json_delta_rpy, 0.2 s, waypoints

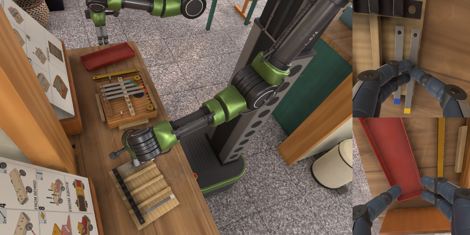R 527 -344 146, -1 0 -100, -1 100 0, 28, tips 0 -23 145, 12 22 147, -12 22 147. L 534 191 24, 0 0 -100, 20 -98 0, 0, tips 0 8 145, 12 -8 146, -12 -8 146. Base. Camera 618 556 808, -30 -51 -81, -92 36 12

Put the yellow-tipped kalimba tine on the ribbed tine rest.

{"right": {"position": {"x": 0.2, "y": 0.2, "z": -0.6}, "rotation": {"roll": 0.0, "pitch": -0.1, "yaw": 0.5}, "grip": 0.23, "thumb": {"thumb_x": 0.0, "thumb_y": 0.1, "thumb_z": -0.1}, "index": {"index_x": 0.0, "index_y": 0.2, "index_z": 0.0}, "middle": {"middle_x": 0.0, "middle_y": 0.6, "middle_z": -0.1}}, "left": {"position": {"x": 0.3, "y": 0.1, "z": 0.2}, "grip": 0.05, "thumb": {"thumb_x": 0.0, "thumb_y": 4.6, "thumb_z": 0.0}, "index": {"index_x": 0.0, "index_y": -3.0, "index_z": 0.6}, "middle": {"middle_x": 0.0, "middle_y": -2.9, "middle_z": 0.2}}, "base": {"forward": 0.0, "left": -0.1, "turn_left": 0.0}}
